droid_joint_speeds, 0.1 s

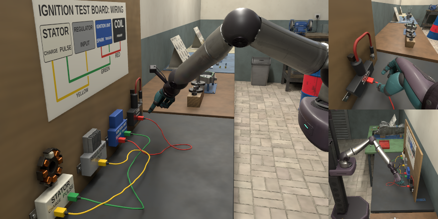R joints -23 68 -51 86 29 8 86, 696 -200 113, 58 0 -81, 0 -100 0, 16, tips 15 25 124, 15 69 126, 6 43 74, -10 40 66, -21 39 59. Torso joints 703. Base. Camera 384 954 515, 21 -92 -32, -98 -22 0

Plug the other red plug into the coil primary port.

[-0.19, -0.58, -0.07, 0.66, -0.14, -0.18, -0.21, 0.63, 0.000, -0.020, 0.000, 0.000, 0.020, 0.000, 0.000, 0.000, 0.000, 0.000, 0.000, 0.000, 0.000, 0.000, 0.000, 0.000, 0.000, 0.000, 0.00]
